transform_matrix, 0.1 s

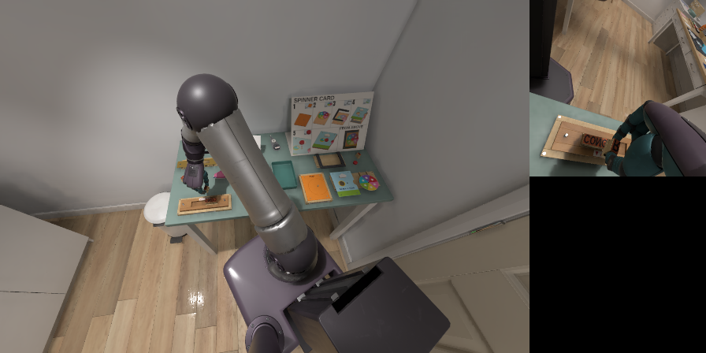R 467 115 127, 11 -10 -99, -72 68 -14, 7, tips 15 32 124, 15 62 125, 6 45 62, -10 42 56, -22 42 51. Base. Head -32 56. Camera 3 116 794, 47 -30 -83, -53 -85 0
matrix: -0.686 -0.719 0.108 0.467 -0.728 0.679 -0.096 0.115 -0.004 -0.145 -0.989 0.127; gripper: 0.007; thumb: 0.015 0.032 0.124; index: 0.015 0.062 0.125; middle: 0.006 0.045 0.062; ring: -0.010 0.042 0.056; little: -0.022 0.042 0.051
base: 0.000 0.000 0.000
head: -0.563 0.976

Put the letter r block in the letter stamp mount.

matrix: -0.459 -0.876 0.150 0.464 -0.888 0.452 -0.082 0.151 0.004 -0.171 -0.985 0.104; gripper: 0.000; thumb: 0.016 0.041 0.121; index: 0.017 0.052 0.123; ring: -0.011 0.043 0.056
